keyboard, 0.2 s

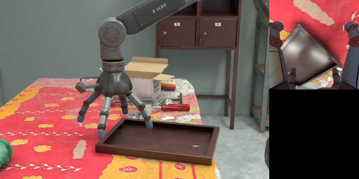R -58 378 1044, 0 100 0, 28 0 96, 150, tips 0 -99 138, 99 0 139, 0 99 139, -99 0 139. Camera 431, 0 26 97, 100 0 0

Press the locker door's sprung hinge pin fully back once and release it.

> f15
